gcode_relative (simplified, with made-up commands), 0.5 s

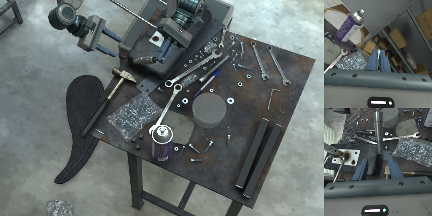R 687 56 205, -24 74 -63, 97 12 -22, 45. L 685 226 249, 96 -3 -27, 16 -73 67, 6. Camera 1512 605 1671, -42 -19 -89, -44 90 2

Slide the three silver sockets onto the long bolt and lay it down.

T1 G91 G1 X3.3 Y-44.1 Z15.4
T2 G91 G1 X18.1 Y6.4 Z-24.7 A-11.3 B10.9 C4.5 S0.0
